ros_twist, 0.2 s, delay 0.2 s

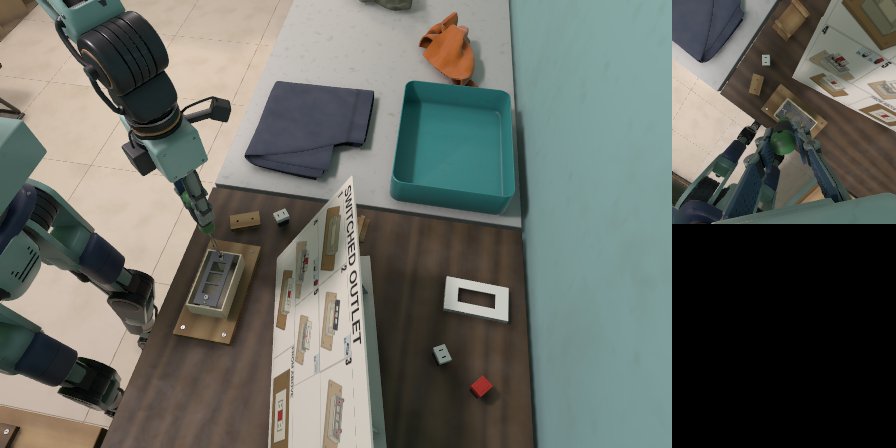R 424 79 1033, -1 2 -100, 81 -59 -2, 31. Base. Camera 723 -289 1601, -11 54 -83, 98 18 -1

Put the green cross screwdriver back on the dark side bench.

twist: {linear: {x: -0.003, y: 0.001, z: 0.019}, angular: {x: 0.00, y: 0.00, z: 0.00}}
gripper: {position: 0.020}
cmd_vel: {linear: {x: 0.000, y: 0.000}, angular: {z: 0.00}}
